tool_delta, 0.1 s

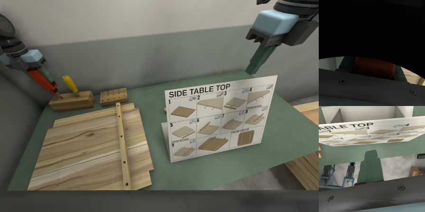R 246 172 273, 0 100 1, 94 -1 35, 0. L -518 325 425, 1 100 0, 98 -1 18, 42. Base. Head 0 50. Camera 517, 0 77 64, 100 0 0

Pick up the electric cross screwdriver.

R499500500500500500501 L499501464500500500490 B500500500 E500500
